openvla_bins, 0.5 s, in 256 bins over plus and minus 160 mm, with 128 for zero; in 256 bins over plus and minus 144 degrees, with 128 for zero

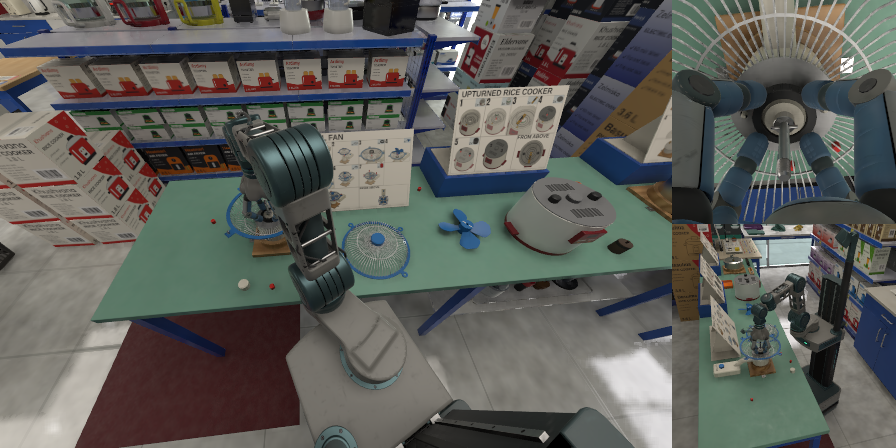R -221 -40 734, 0 63 78, 72 54 -44, 48, tips 0 -33 157, 33 0 157, 0 34 157, -34 0 157. Base. Head -28 51. Camera 1551, 0 -63 -78

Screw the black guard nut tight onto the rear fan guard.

128 126 126 128 128 127 89 128 115 131 144 128 133 128 146 134 111 128 133 128 128 128 128 128
